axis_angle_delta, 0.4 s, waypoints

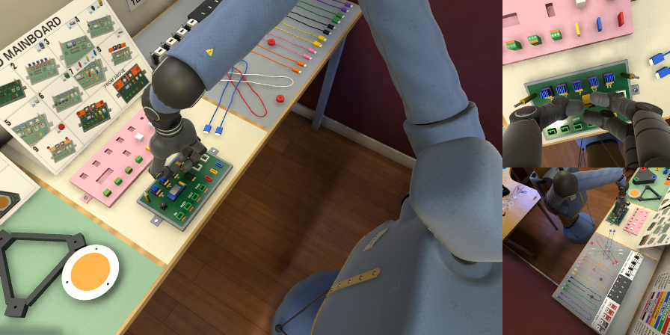R 642 31 799, 3 -3 -100, -25 -97 3, 2, tips 0 -14 159, 15 14 161, -15 6 157. Base. Camera 233 351 1618, 27 -44 -85, -83 -56 3

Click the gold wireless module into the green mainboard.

position: -2.3 -0.5 -1.8; rotation: -0.24 0.97 -0.02 0.7; gripper: 0.0; thumb: 0.0 0.5 -0.3; index: 0.0 -0.9 -0.5; middle: 0.0 0.0 0.0
base: 0.0 0.0 0.0
